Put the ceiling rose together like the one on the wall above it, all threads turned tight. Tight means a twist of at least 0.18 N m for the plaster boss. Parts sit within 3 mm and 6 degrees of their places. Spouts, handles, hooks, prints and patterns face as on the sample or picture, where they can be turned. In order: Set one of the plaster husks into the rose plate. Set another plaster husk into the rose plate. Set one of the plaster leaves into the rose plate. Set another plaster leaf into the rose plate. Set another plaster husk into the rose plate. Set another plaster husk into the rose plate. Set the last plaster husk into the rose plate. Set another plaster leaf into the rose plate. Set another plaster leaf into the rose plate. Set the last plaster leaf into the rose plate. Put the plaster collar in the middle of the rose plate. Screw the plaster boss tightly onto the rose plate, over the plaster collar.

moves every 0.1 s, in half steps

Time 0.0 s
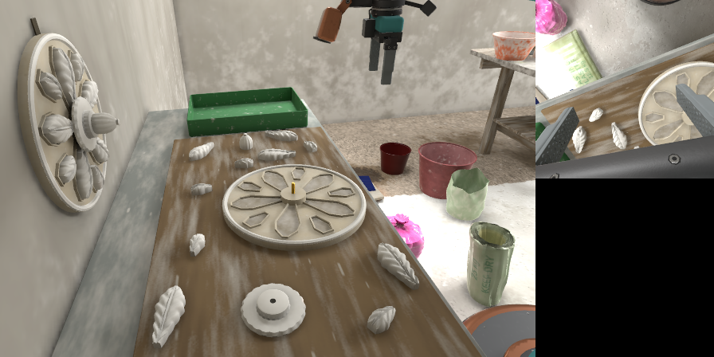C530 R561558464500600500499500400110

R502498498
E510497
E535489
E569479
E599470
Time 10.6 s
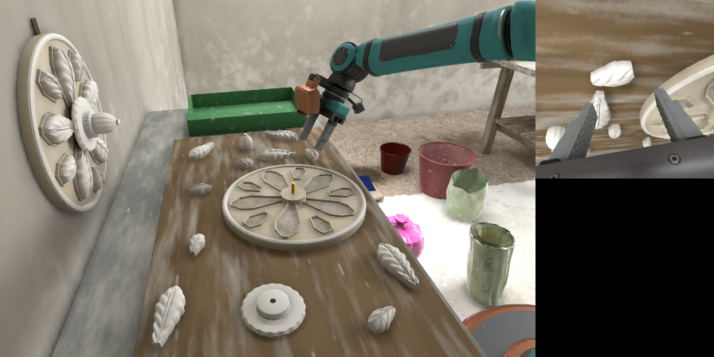C530 R524607480454585475547500412066

hold
hold
hold
hold
R503508499501500498500
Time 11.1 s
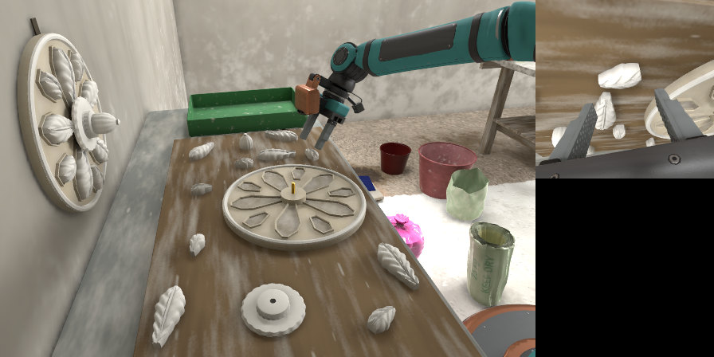C530 R524608482454586476546500411066

R503518499
R501530498
R501536498
R501532498
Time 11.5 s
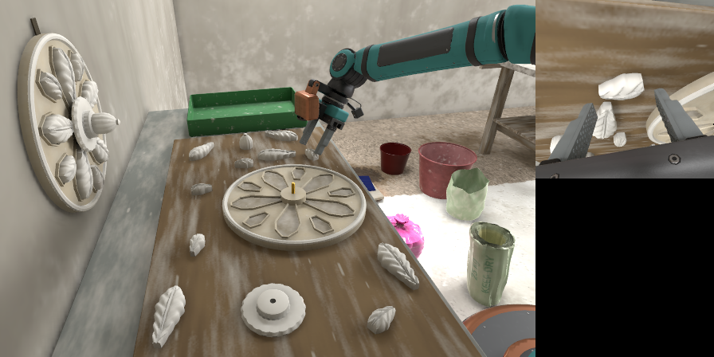C530 R524613482455586476546500411066

R503524499
R503512499
hold
hold
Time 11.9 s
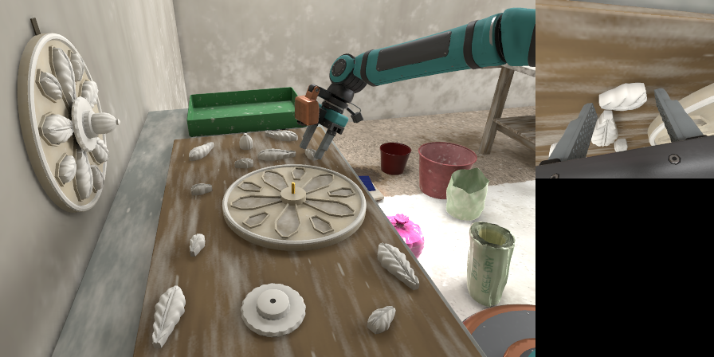C530 R524615482455586476546500411066

R501498498500500500460
R501496498500500500460
R501496498500500500460
R501496498500500500490
R501496498500500500490
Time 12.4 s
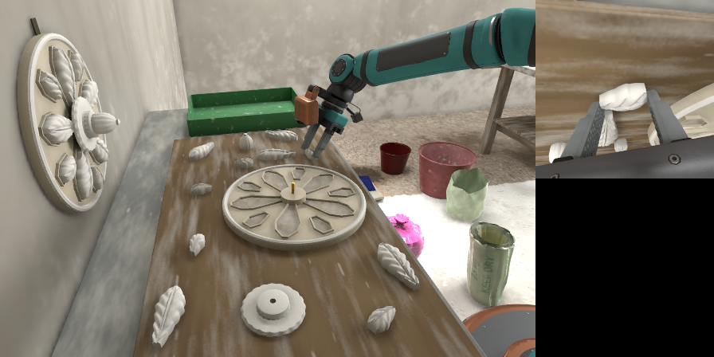C530 R524615482455586476546500411049

R501498498500500500490
hold
hold
R504496497
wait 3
R501484489
R500470478
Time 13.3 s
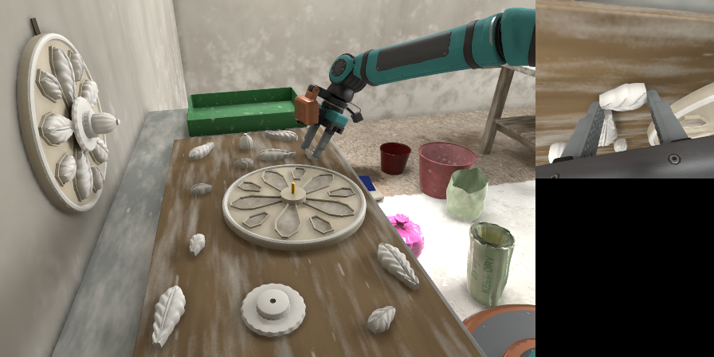C530 R524615481455586476546500411049

R499454445
R498448413
R497450381
R498454361500502500500
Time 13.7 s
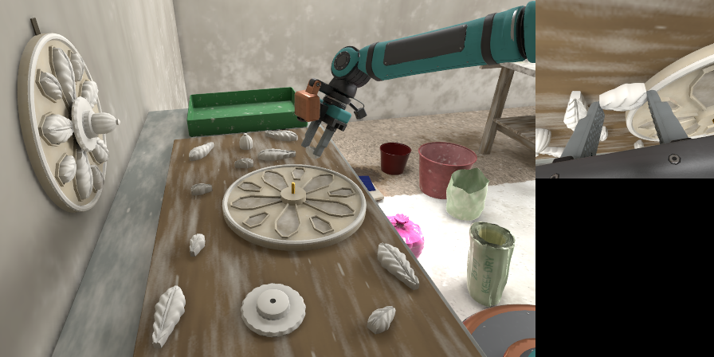C530 R524608471455586477546500411049

R497462350
R497470345
R496476345
R496480343
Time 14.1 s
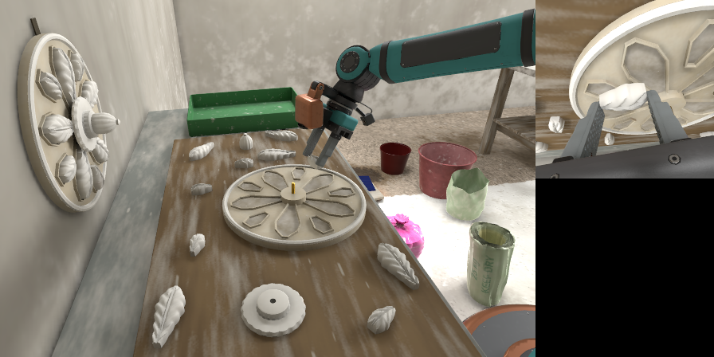C530 R523603445455586477545500411049

R496484343
R497488342499500502500
R496496343
R498502344
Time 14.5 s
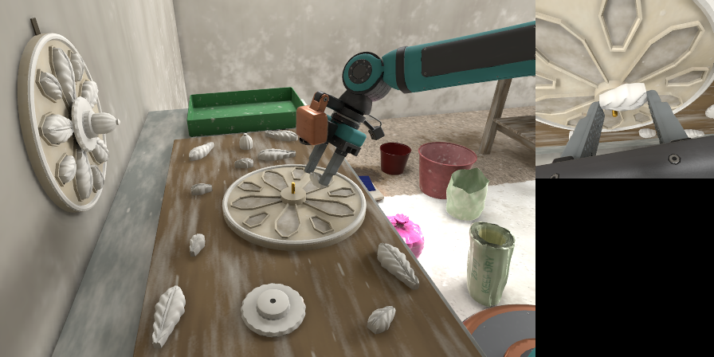C530 R522602421455586477545500411049

R498510353
R499518365
R499526396
R499530430
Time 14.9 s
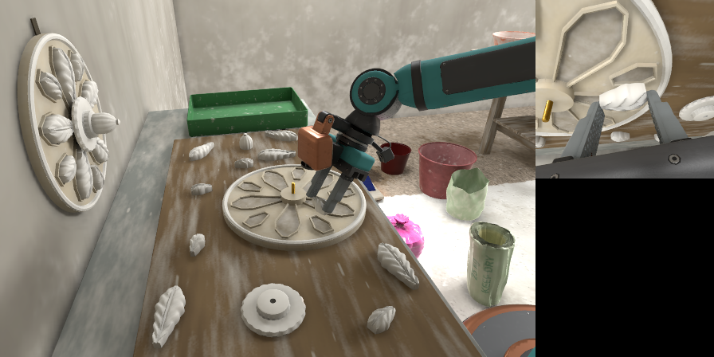C530 R521604403454586477545500411049

R501522462
hold
R501504494500502500500
hold
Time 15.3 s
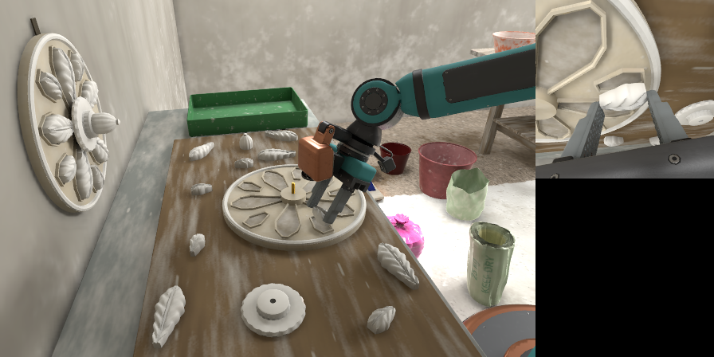C530 R521608398454586477545500411049

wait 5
R503496499
hold
R504496502
hold
hold
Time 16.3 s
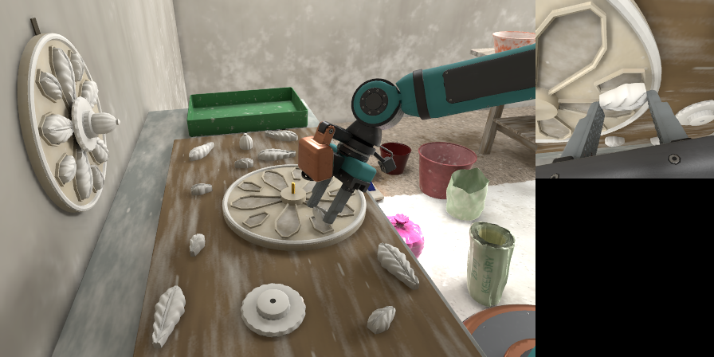C530 R521608399454586477544500410049

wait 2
R500504500
R500512500
R500518500500498500500
R501520498
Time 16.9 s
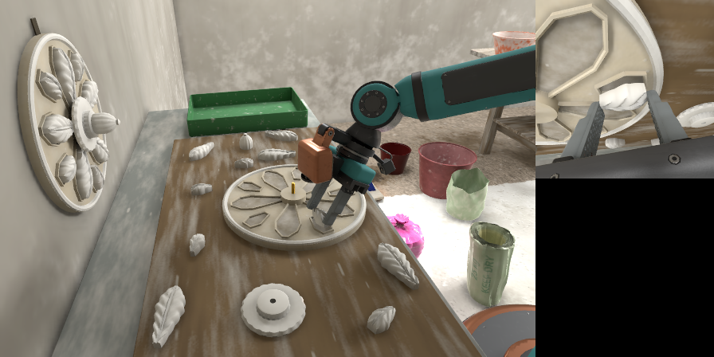C530 R521609399454586477545500410049

R503516499
R503512499
hold
hold
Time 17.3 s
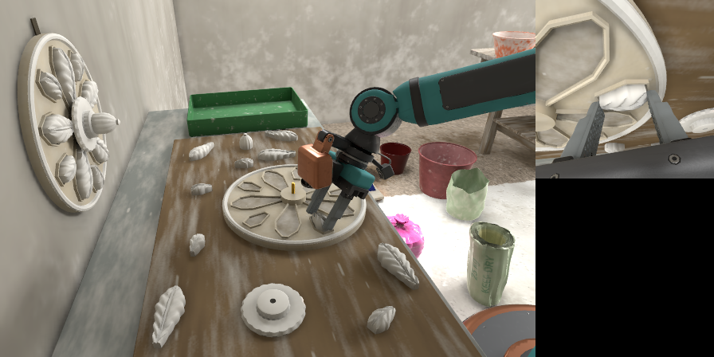C530 R521612399454586477545500411049

hold
R501500498500500500512
hold
hold
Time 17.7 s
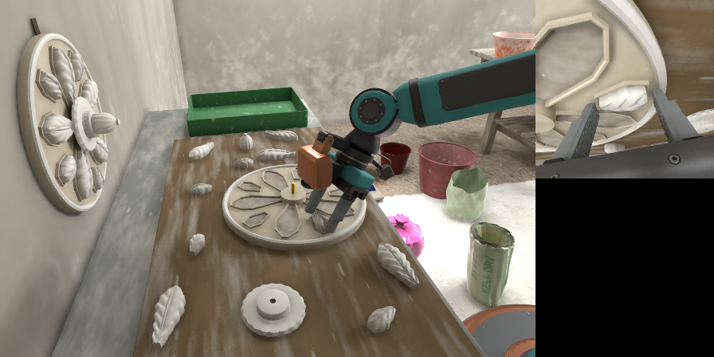C530 R521612399455586477545500411061

hold
R502494501
R502482501
R504466497
R507444481
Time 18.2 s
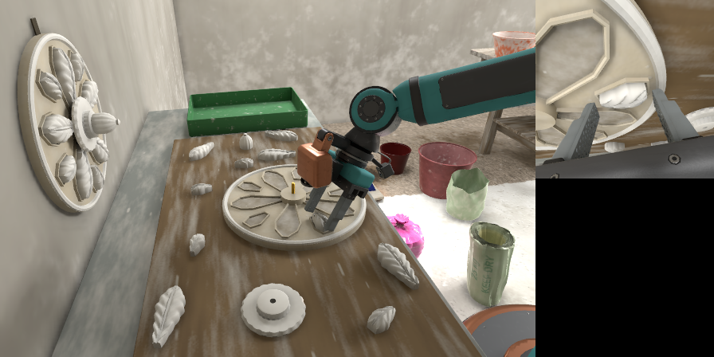C530 R521610399455586477545500411061

R514430460500496500485
R522434426501494498500
R530450396502490496500
R534472374502488496500
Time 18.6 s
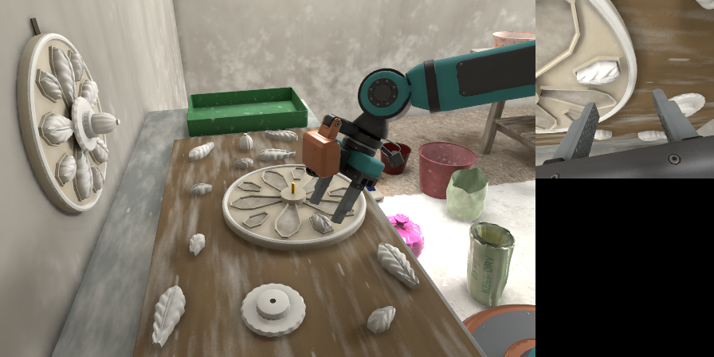C530 R523602392455586476547500412061

R539490364502486496500
R540506362502486497500
R541516362501486498500
R540524363501486498500
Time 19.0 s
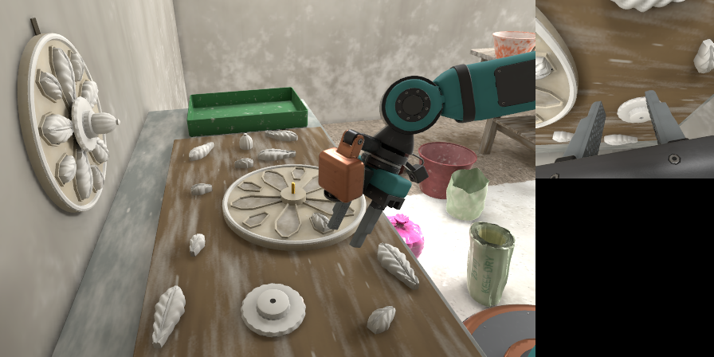C530 R529601370459588475553501415046

R538528364499486497500
R538530372501486496500
R533530384501488496500
R527524409
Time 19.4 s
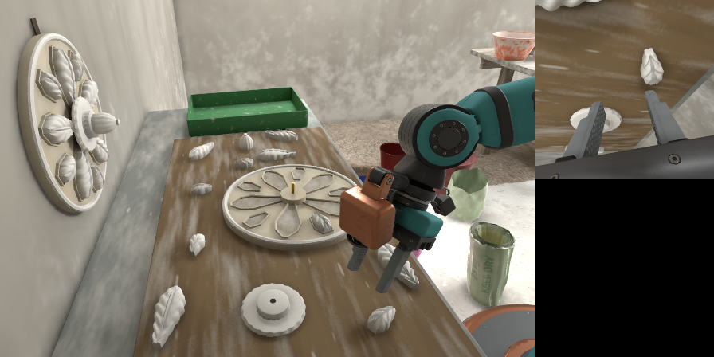C530 R534605350462589473559501419046

R521518434500494500500
R514510461
R507504480
hold
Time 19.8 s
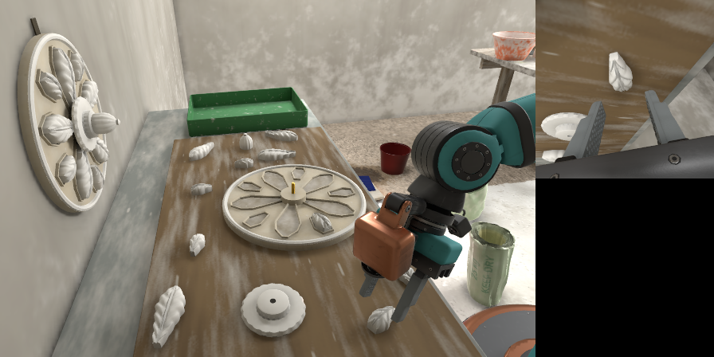C530 R537608341463589472561501421046

hold
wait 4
R502500501
hold
hold
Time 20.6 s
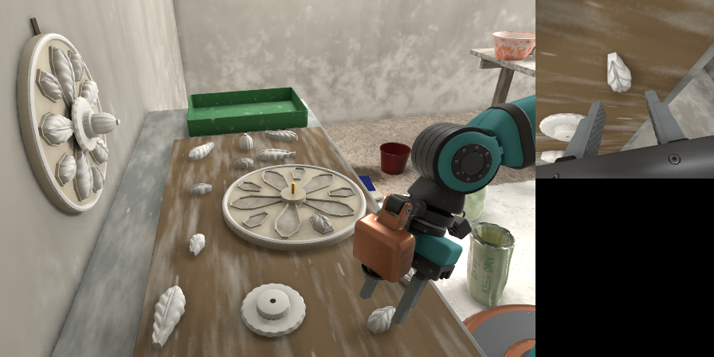C530 R537608341463589472561500421046

R500508503
R500518503500498497500
R500530503
R500536503
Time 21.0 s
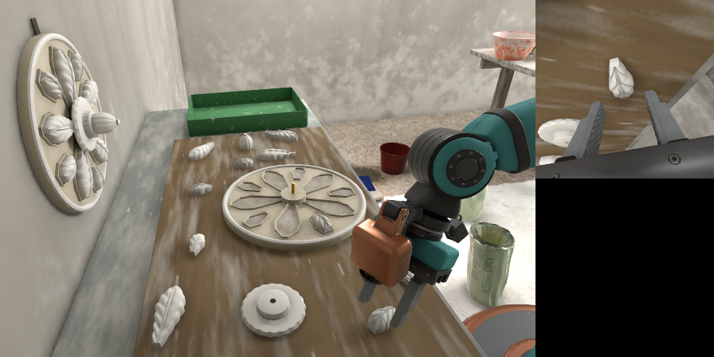C530 R536611341464589472562500421046

R502534501
R502526501
hold
hold
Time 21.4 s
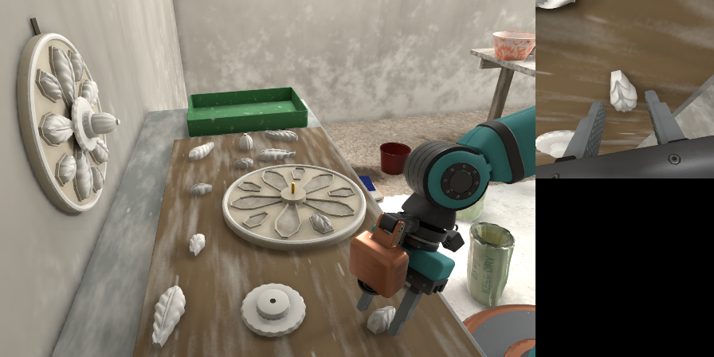C530 R536615341465589472562500421046

hold
R503498500500500500460
R503498500500500500460
R502498501500500500460
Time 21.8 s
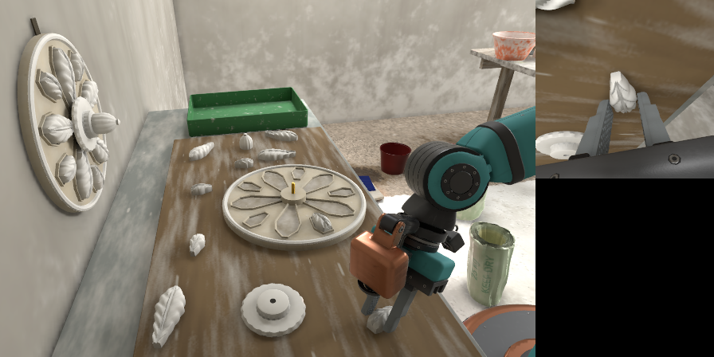C530 R536615341465589472562499421029

R502498501500500500490
R502498501500500500490
R501498498500500500490
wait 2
R502498501
hold
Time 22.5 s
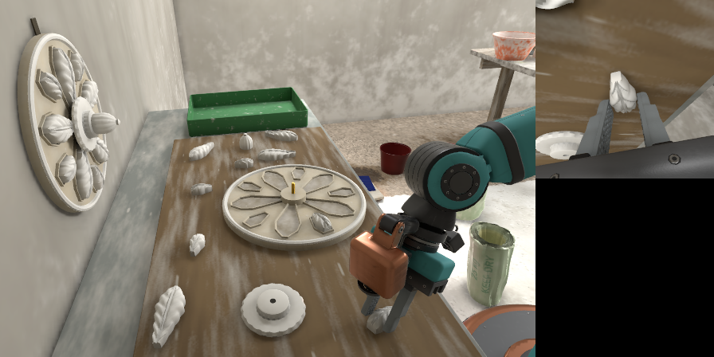C530 R536615341465589472562499421028

hold
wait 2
R498486506
R490474515
R472460536500498500500
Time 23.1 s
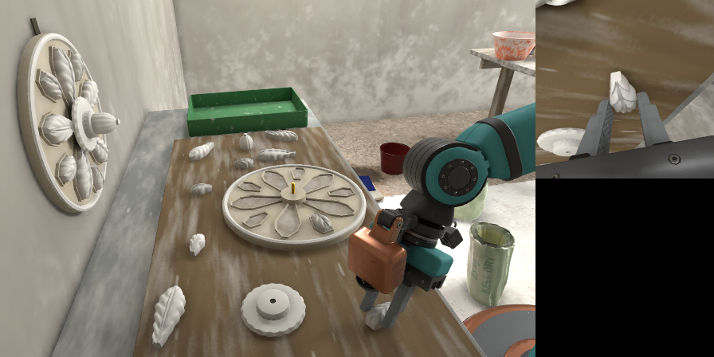C530 R536614343465589472562499421028

R453456560500496500500
R432458584
R420466600500494500500
R415474609502494501500
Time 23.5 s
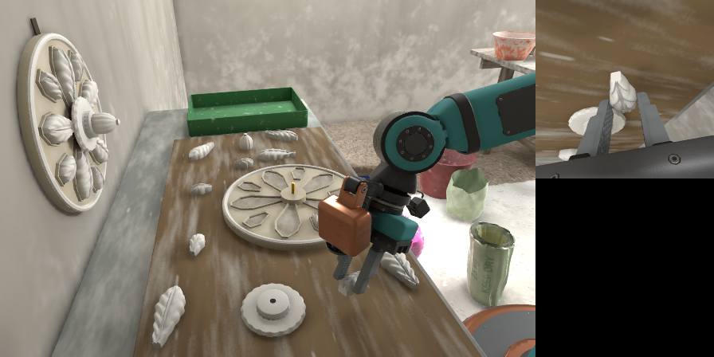C530 R525608355466589470564499423028

R413478612502494501500
R412484614502494501500
R411488616502494501500
R410492616500494500500
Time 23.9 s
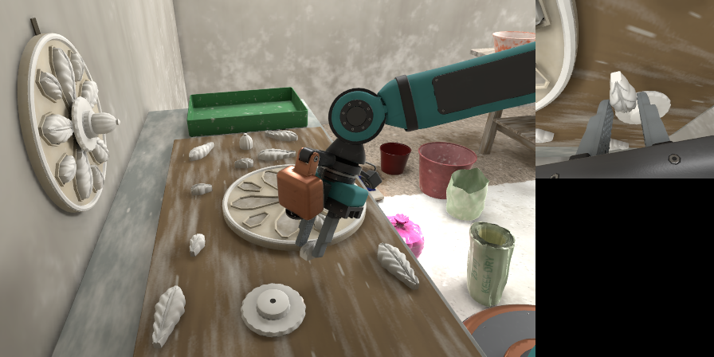C530 R512605372467589469567499425028

R409496615500494500500
R411500614500494500500
R412502612501494501500
R418506606
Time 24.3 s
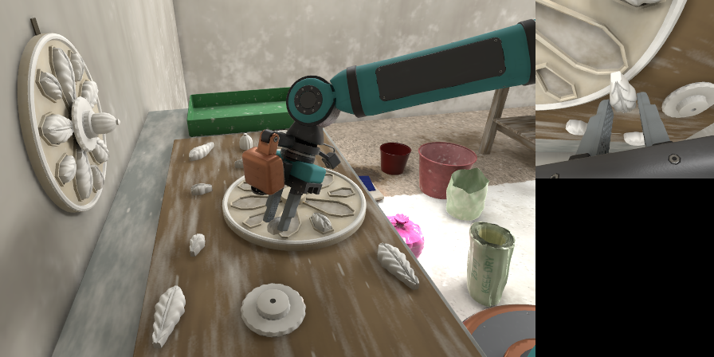C530 R498606390468589468569499428028

R425510597501496501500
R441514576
R460516553500496500500
R478510529
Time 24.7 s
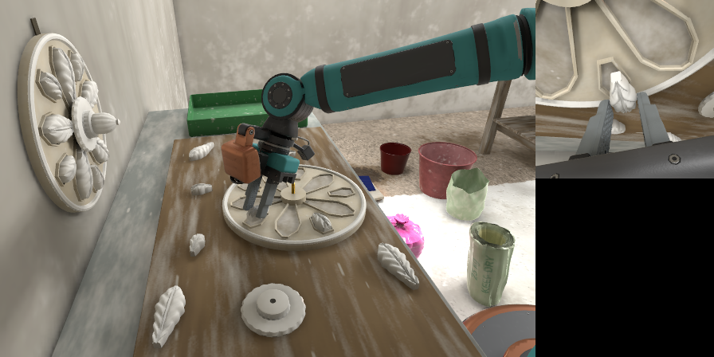C530 R489608401468589468570499429028

R490504513
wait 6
R503496497
hold
hold
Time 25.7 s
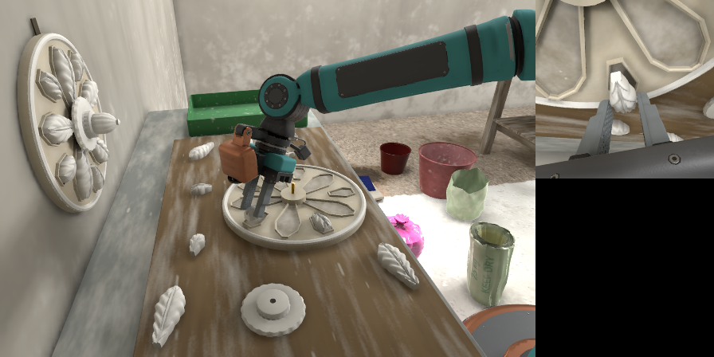C530 R487608403469589467571499429028

R503502497
R503508497
R503514497
R503516497
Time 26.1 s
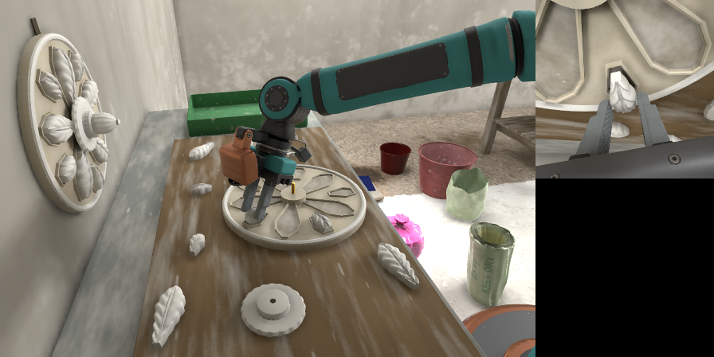C530 R488610402469589467571499429028

R503512497
R503508497
R501504499
R501502499
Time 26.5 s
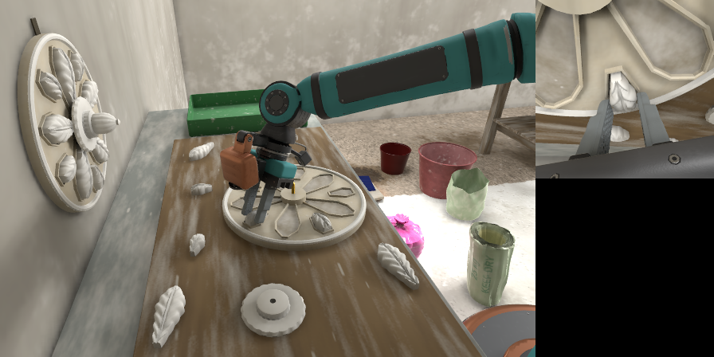C530 R488612402468589468571499429028

hold
hold
hold
R501498499500502500513
hold
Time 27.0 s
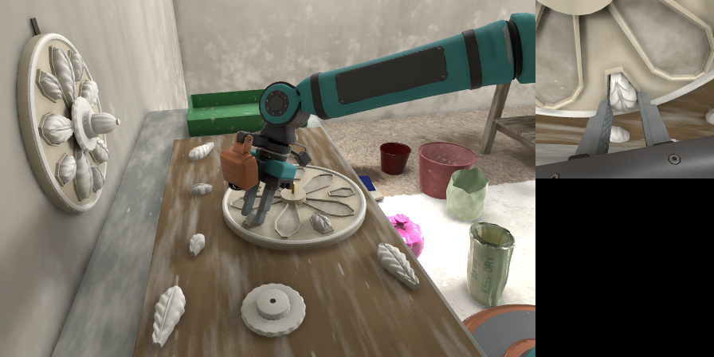C530 R488612402468589468571499429030

hold
hold
R501488496500498500500
R499472493
R487460473499490501500
